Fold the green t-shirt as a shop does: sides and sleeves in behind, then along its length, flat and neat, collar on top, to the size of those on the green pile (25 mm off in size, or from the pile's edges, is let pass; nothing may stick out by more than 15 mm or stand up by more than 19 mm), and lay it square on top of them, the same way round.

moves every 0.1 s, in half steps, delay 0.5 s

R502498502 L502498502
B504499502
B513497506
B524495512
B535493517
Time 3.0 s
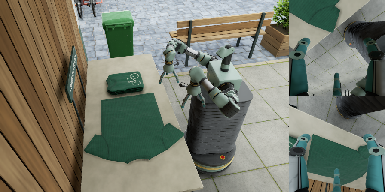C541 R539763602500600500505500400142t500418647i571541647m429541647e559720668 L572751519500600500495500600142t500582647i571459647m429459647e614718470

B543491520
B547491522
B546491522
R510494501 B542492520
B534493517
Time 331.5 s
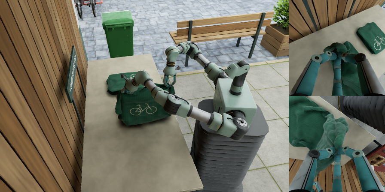C541 R534741554490596474518476405002t500489644i508504643m495505643e580705622 L456741540442574534497457590000t500510644i505496642m495499642e534705465

hold
hold
R505506491502500500500 L505506489
R506512485 L506514483498500500500
R507518477504500500500 L507520475
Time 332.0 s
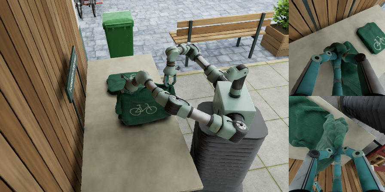C541 R534741553491596474518476405002t500489644i508504643m495505643e580708621 L456741540442574534497457590000t500510644i505496642m495499642e535708467

R507520473504500500500 L507522471496498500500
R508524469506500501500 L508524469
R508526467506500501500 L508526467496498500500
R508528465506500501500 L510528467
R508530465506502501500 L510530465496500500500
R508532461506502501500 L510532463496500500500
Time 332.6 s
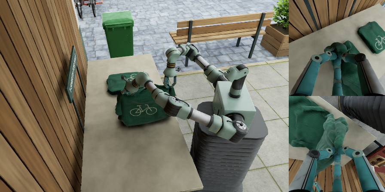C541 R534743552490597476518478404002t500489644i508504643m495505643e579708620 L456743538442575533497458591000t500510644i505496642m495499642e535708464

R509534459506500501500 L508534461496498500500
R509534459506500501500 L509534459496498500500
R509536457508500501500 L511536457494498499500
R511538455508500501500 L511538455
R511540453508500503500 L511540453494498499500
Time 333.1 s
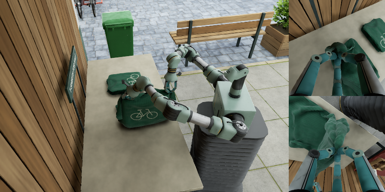C541 R535749546490597480518482403002t500489644i508504643m495505643e575709617 L457749532442576531496460592000t500510644i505496642m495499642e533709457

R511540453508500503500 L511542453494498499500
R512542451508502501500 L511542453494498499500
R512544451508502501500 L512544451494498499500
R510544449508500501500 L510544449494498499500
R510546447508500501500 L510546449494498499500
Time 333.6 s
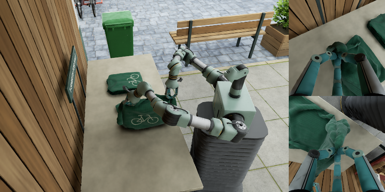C541 R536756538489598484518487403002t500489644i508504643m495505643e568710612 L459756525442577527495463593000t500510644i505496642m495499642e531710449

R510546447508500501500 L512546449494498499500
R512548447508500501500 L512548449494498499500
R512548447508500499500 L512548449494498497500
R512548447508500499500 L512550449494500497500
R512550447508500497500 L510550447494500497500
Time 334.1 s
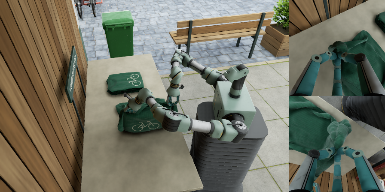C541 R538765529488599490517492402002t500489644i508504643m495505643e560712604 L460765515442578524494467594000t500510644i505496642m495499642e530712441

R512550447 L510550447494500497500
R512550449506500499500 L512548447494498497500
R512550449506502499500 L512550449494498495500
R512550449506502499500 L512550451494498495500
R512550449506500497500 L512548451494498495500
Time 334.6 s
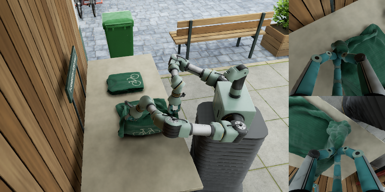C541 R540775519489599496517498402002t500489644i508504643m495505643e551715592 L462775505443580520492471595000t500510644i505496642m495499642e530716433

R512548451506500497500 L510548451494498497500
R512548451506500497500 L510548451494498497500
R512548451506500499500 L511548453494498497500
R511546453506500499500 L511546453494498497500
R511544453506500499500 L511544455494498497500
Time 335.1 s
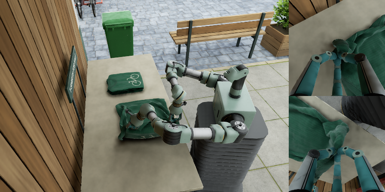C541 R541786509490600500517502401002t500489644i508504643m495505643e544721579 L464786495445582516491475596000t500510644i505496642m495499642e530720426

R509544455 L511544455494500497500
R511542455504500498500 L509542457494500497500
R509542457504500498500 L509540457494500497500
R511538459504500498500 L509538459496498496500
R510538461504500498500 L510538461
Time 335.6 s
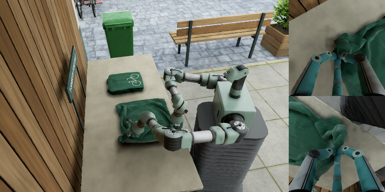C541 R543795499492600505517506402002t500489644i508504643m495505643e540727566 L465795486446583513489478597000t500510644i505496642m495499642e530724420

R508536461504502498500 L508534461498500496500
R508534463504500498500 L508532463
R508532465504500498500 L508532465
R508530467504500498500 L510530467498500498500
R510528469 L509528471498500496500
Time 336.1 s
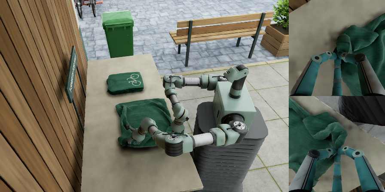C541 R544804490493599508517509402002t500489644i508504643m495505643e538733554 L467804477448585510488482598000t500510644i505496642m495499642e531728415

R509526471502500498500 L507524471
R507524473502500498500 L507524473
R507522475502500498500 L507522475500500498500
R506520479 L506520479500500498500
R506512485 L506512485
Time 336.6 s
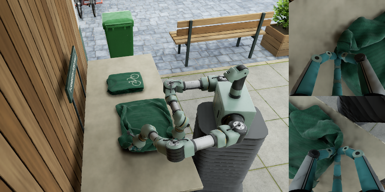C541 R545811483495599512517513402002t500489644i508504643m495505643e538737544 L468811469450586509488483598000t500510644i505496642m495499642e533732410

hold
hold
hold
hold
hold
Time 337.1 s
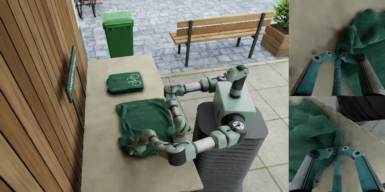C541 R547816477496599513517514402002t500489644i508504643m495505643e538741537 L469816464452587509488483598000t500510644i505496642m495499642e534735406

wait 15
R504500498 L502500498498500500500
R507504495500500498500 L503502494
R507508491498500498500 L501506488
R510510487 L502508486496498498500
R510510485 L502510482
R510512483496500500500 L502510482494498497500
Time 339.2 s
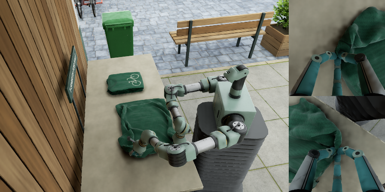C541 R547817477496599513517514402002t500489644i508504643m495505643e539742536 L469817463452587509488483598000t500510644i505496642m495499642e534736405

R510512483 L502512480
R512514481496502498500 L502512480494500497500
R512514481496500498500 L502514478
R512516479496500498500 L500514478494500497500
R512514481494500497500e503514490 L500514478496498496500
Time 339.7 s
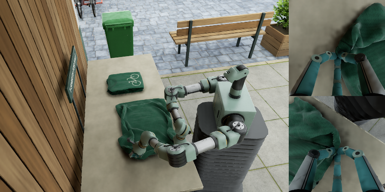C541 R548819474497599513517513402002t500489644i508504643m495505643e539744534 L469819461453588507487485598000t500510644i505496642m495499642e534736405

R512514481492500497500 L500512480496498496500
R510514485490500497500 L500512482496498496500
R510512485 L500510482
R510510487492500499500 L502508486496500498500
R509508489492500499500t500520487i477487482m521486482 L501506488t500482489i480513483m521510484
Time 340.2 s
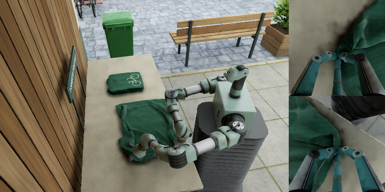C541 R549822470498599510517510402002t500489644i508504643m495505643e540747532 L469822456455589504486488598000t500510644i504496642m495499642e535738404

R507506493492500499500t500516491i482490488m516489488 L503502490t500485492i484511488m517508488
R504502496490500497500t500514492i484491489m514490489 L505496494t500487493i486510489m515506490
Rt500510495i489494494m509493494 L504492496t500491496i491506494m510503495
Rt500500499i500501500m498500500 Lt500501500i503500500m498496501
Rt500490501i510506503m488506503 L502492500t500510502i513494503m487490504
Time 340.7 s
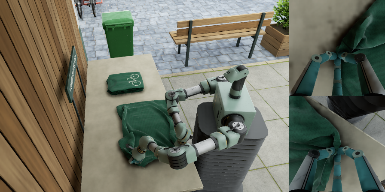C541 R551825467499600505517505402002t500489644i508504643m495505643e540750531 L469825453457590502485491598000t500510644i504496642m495499642e535739404

Rt500492502i509506503m489505503 L502492502t500508502i512495504m488491505
R502498502t500487502i513508503m486507503 L504492502t500513502i514492504m486490504
R502498500t500493501i508505501m492504501 L504492502t500507501i508495502m492495502
R503500494496500500500 L505496494496498498500
R506500487492500499500 L506498487492498497500m498499500
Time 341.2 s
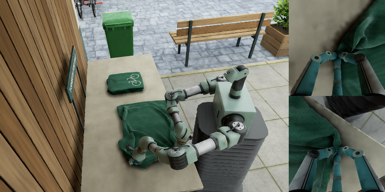C541 R551826466501600501517501401006t500487645i509505644m492505644e540753533 L469825451458591502485491599001t500511644i506495643m494498642e535739403

R506498479488500499500 L506500479490498497500
R507496477488500499500 L507500477490498497500
R507496477486500498500 L507498475491498495500
R507496475486502498500 L507498475491498495500
R507496475486502498500 L507498475491498495500
